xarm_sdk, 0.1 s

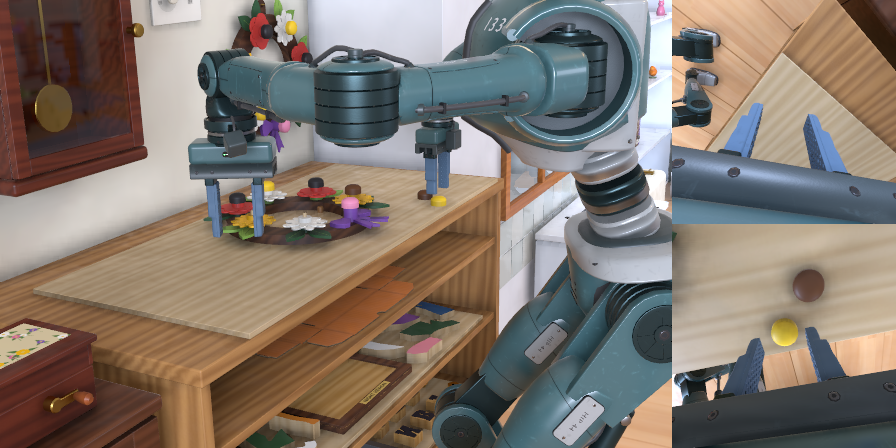R 189 -422 49, 0 0 -100, -44 -90 0, 46. L 477 181 146, 0 0 -100, 100 2 0, 46. Base. Camera 235 1350 492, 9 -96 -28, -100 -8 -4
right.set_servo_cartesian([189.2, -421.7, 49.5, -179.8, 0.1, -25.9])
right.set_gripper_position(357)
left.set_servo_cartesian([476.7, 181.0, 145.6, 180.0, 0.2, 91.1])
left.set_gripper_position(353)
base.move(0.0, 0.0, 0.0)

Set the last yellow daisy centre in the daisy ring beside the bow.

right.set_servo_cartesian([189.2, -421.7, 40.5, -179.9, 0.1, -26.0])
left.set_servo_cartesian([476.7, 181.0, 145.4, 180.0, 0.2, 91.1])
base.move(-0.1, -0.1, 0.0)
